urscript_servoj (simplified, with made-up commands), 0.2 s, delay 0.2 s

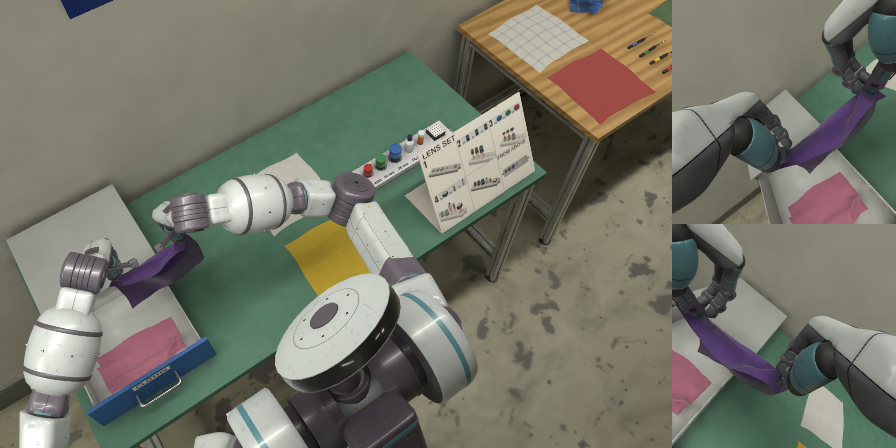R joints 100 16 -61 106 46 -104 63, 705 111 358, -1 0 -100, 99 15 -1, 0, tips 22 51 152, 30 69 155, 6 68 154. L joints 92 61 -50 115 66 -84 36, 707 293 357, 0 0 -100, -99 17 0, 0, tips 22 -52 151, 30 -70 155, 6 -66 152. Torso joints 473. Base. Camera -260 201 1742, 46 -27 -85, -57 -82 -5
right: servoj([1.7409, 0.2829, -1.0642, 1.8467, 0.8059, -1.8147, 1.0914])
right: rq_move(255)
right: set_thumb([0.022, 0.051, 0.152])
right: set_index([0.030, 0.069, 0.155])
right: set_middle([0.006, 0.068, 0.154])
left: servoj([1.6031, 1.0731, -0.8661, 2.0048, 1.1562, -1.4583, 0.6315])
left: rq_move(255)
left: set_thumb([0.022, -0.052, 0.151])
left: set_index([0.030, -0.070, 0.155])
left: set_middle([0.006, -0.066, 0.152])
set_torso([0.473])
set_base([0.000, 0.000, 0.0000])

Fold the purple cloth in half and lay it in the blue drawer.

right: servoj([1.8189, 0.2046, -1.1660, 1.7842, 0.8372, -1.7764, 1.1841])
right: set_thumb([0.024, 0.068, 0.145])
right: set_index([0.029, 0.056, 0.149])
right: set_middle([0.006, 0.061, 0.151])
left: servoj([1.5787, 1.1808, -0.8480, 1.9851, 1.2248, -1.3930, 0.5424])
left: rq_move(254)
left: set_thumb([0.024, -0.067, 0.145])
left: set_index([0.030, -0.057, 0.149])
